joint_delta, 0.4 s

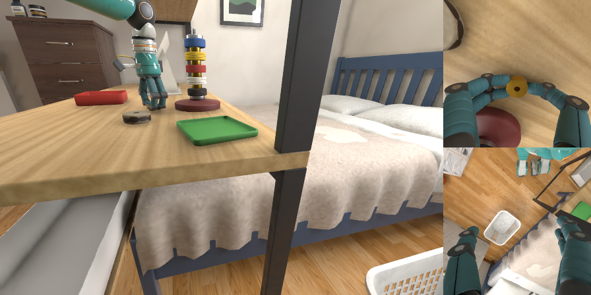R joints 156 73 -67 106 138 -115 -8, 335 -161 363, 0 0 -100, 0 100 0, 126, tips 0 -75 146, 12 74 147, -12 74 147. L joints 92 99 -73 85 -78 78 85, 498 518 3, -1 0 -100, 24 97 0, 24, tips 0 22 128, 12 -18 129, -12 -19 129. Torso joints 351. Base. Head 34 23. Camera 168 52 107, 76 52 -39, 56 -83 0

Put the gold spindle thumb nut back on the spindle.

L516505513495502531515484t500491497i500508499m500509498 E499500
